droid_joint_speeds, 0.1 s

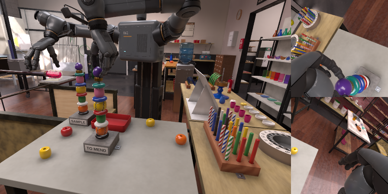R joints 49 87 -43 111 -109 63 -138, 552 -250 308, 0 0 -100, 100 0 0, 96, tips 17 -13 122, 29 106 123, 6 107 125, -18 107 121. L joints 95 53 -85 98 100 -96 147, 581 106 320, -10 -39 -91, -6 -92 40, 18, tips 17 -23 123, 26 -69 125, 6 -45 64, -14 -43 56. Torso joints 792. Camera 1006 491 401, -86 -40 -31, -43 90 3

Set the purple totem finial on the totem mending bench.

[0.00, -0.01, 0.00, 0.00, -0.01, 0.01, 0.00, 0.00, 0.000, 0.000, 0.000, 0.000, 0.000, 0.000, 0.000, 0.000, 0.000, 0.000, 0.000, 0.000, 0.09, 0.14, 0.11, 0.01, 0.08, -0.16, -0.18, 0.97, 0.000, 0.000, 0.000, 0.000, 0.000, 0.000, 0.000, 0.000, 0.000, 0.000, 0.000, 0.000, 0.000]
